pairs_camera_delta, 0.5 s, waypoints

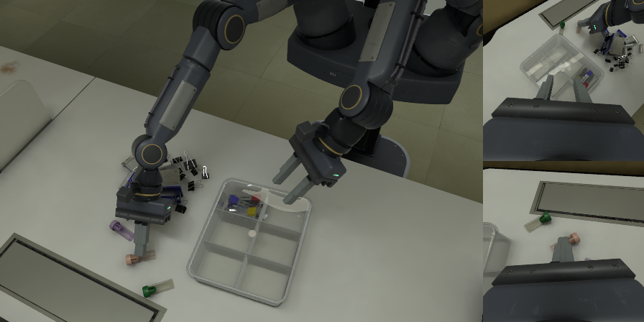R -225 198 922, -12 98 15, -98 -14 16, 0. L 85 54 809, -56 66 50, -36 -73 58, 40. Camera 1631, -4 -60 -80

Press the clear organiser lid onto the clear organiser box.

R: position x=-2 y=-7 z=+8 rotation rx=+0.1 ry=+0.3 rz=-0.1 grip=+3 | L: position x=+0 y=+0 z=+0 rotation rx=+0.1 ry=-0.1 rz=-0.1
